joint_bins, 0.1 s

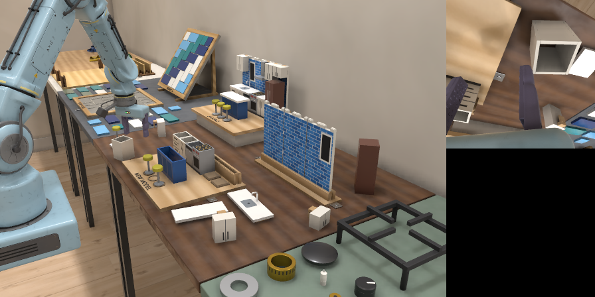R joints -31 34 9 113 -19 39 0, 426 286 108, 0 0 -100, -60 80 0, 63. Torso joints 583. Base. Camera 88 -997 568, 44 82 -38, 88 -48 -2

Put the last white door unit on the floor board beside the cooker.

117 129 124 126 131 129 146 224 128 128 128 128
